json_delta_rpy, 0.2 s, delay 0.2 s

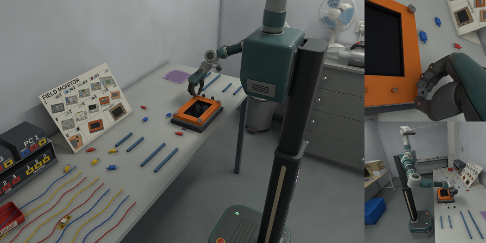R 498 -275 870, 0 0 -100, 51 86 0, 13, tips 16 34 124, 24 61 125, 6 62 125, -10 41 57, -21 41 52. Base. Camera -233 1048 1715, 44 -70 -57, -85 -52 -2

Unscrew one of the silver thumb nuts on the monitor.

{"arm": {"position": {"x": 0.9, "y": -0.1, "z": -0.1}, "rotation": {"roll": 0.3, "pitch": 0.0, "yaw": 23.9}, "grip": 0.00, "thumb": {"thumb_x": 0.0, "thumb_y": -0.9, "thumb_z": -0.1}, "ring": {"ring_x": 0.4, "ring_y": 1.7, "ring_z": -0.8}}}
